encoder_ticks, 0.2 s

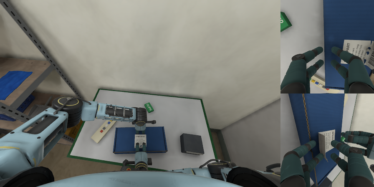R joints 9 19 -97 99 -41 -86 101, 247 -3 116, 74 2 -67, 67 1 74, 34, tips 19 -34 131, 19 16 131, -19 16 131, -19 -17 131. L joints 60 12 -109 85 54 -65 89, 370 0 109, 9 0 -100, -100 -1 -9, 19, tips 19 17 131, 19 -18 131, -19 -17 131, -19 17 131. Torso joints 926. Base. Head 0 53. Camera 127 0 817, 60 0 -80, 0 -100 0
2152,2264,940,3175,1583,1069,3200,34,19,-34,131,19,16,131,-19,16,131,-19,-17,131,2730,2184,807,3020,2661,1307,3057,19,19,17,131,19,-18,131,-19,-17,131,-19,17,131,926,0,0,2048,2049,2654

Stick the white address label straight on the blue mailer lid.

2149,2264,946,3175,1603,1075,3192,33,19,-38,131,19,11,131,-19,11,131,-19,-12,131,2723,2181,803,3015,2655,1312,3061,19,19,17,131,19,-17,131,-19,-17,131,-19,17,132,926,0,0,2048,2050,2653
